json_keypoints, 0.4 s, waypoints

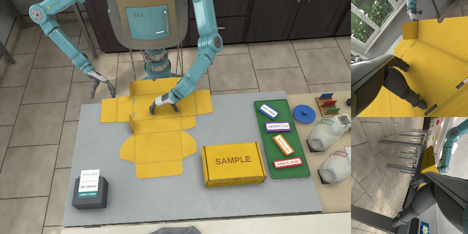R 360 -281 759, 80 -4 -59, 12 99 9, 96, tips 15 -12 123, 21 106 124, 4 107 125. L 505 46 797, 3 -2 -100, 4 100 -2, 96, tips 16 12 123, 21 -106 124, 5 -100 127. Base. Camera 1278 121 1950, -54 -2 -84, 5 100 -5
{"right": {"points": [264.1, -275.7, 830.3, 353.8, -337.9, 753.7, 367.2, -223.1, 764.2], "thumb": [15.0, -12.3, 122.8], "index": [20.9, 106.1, 124.1], "middle": [4.2, 106.5, 125.2]}, "left": {"points": [501.5, 48.1, 917.3, 507.1, 104.0, 796.4, 502.3, -11.9, 798.2], "thumb": [15.7, 12.2, 122.9], "index": [21.0, -105.9, 123.8], "middle": [4.7, -100.1, 126.5]}, "base": [0.0, 0.0, 0.000]}

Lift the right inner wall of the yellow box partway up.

{"right": {"points": [291.0, -275.3, 837.8, 381.6, -335.5, 760.8, 394.7, -221.0, 774.1], "thumb": [15.8, -12.0, 123.0], "index": [21.0, 106.2, 124.2], "middle": [4.2, 106.7, 125.2]}, "left": {"points": [498.2, 40.7, 895.7, 501.0, 104.8, 778.9, 495.2, -10.8, 772.8], "thumb": [15.6, 12.1, 123.0], "index": [20.9, -106.8, 123.9], "middle": [6.3, -118.5, 124.8]}, "base": [0.0, -0.2, -0.001]}
